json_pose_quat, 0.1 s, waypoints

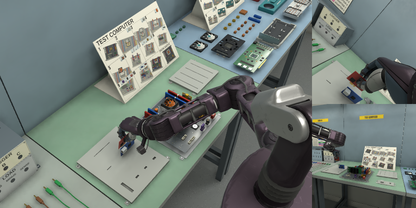R 546 -148 147, 28 0 -96, 96 0 28, 5, tips 13 30 105, 20 48 105, 6 48 105, -8 35 48, -18 34 44. Base. Camera 43 357 1043, 41 -56 -72, -80 -60 0
{"arm": {"position": [0.546, -0.148, 0.147], "rotation": [0.100, 0.699, 0.701, 0.101], "gripper": 0.005, "thumb": [0.013, 0.030, 0.105], "index": [0.020, 0.048, 0.105], "middle": [0.006, 0.048, 0.105], "ring": [-0.008, 0.035, 0.048], "little": [-0.018, 0.034, 0.044]}, "base": [0.000, 0.000, 0.000]}

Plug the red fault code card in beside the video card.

{"arm": {"position": [0.488, -0.254, 0.157], "rotation": [0.099, 0.699, 0.701, 0.100], "gripper": 0.000, "thumb": [0.014, 0.042, 0.100], "index": [0.019, 0.043, 0.104], "middle": [0.005, 0.042, 0.103], "little": [-0.018, 0.034, 0.043]}}
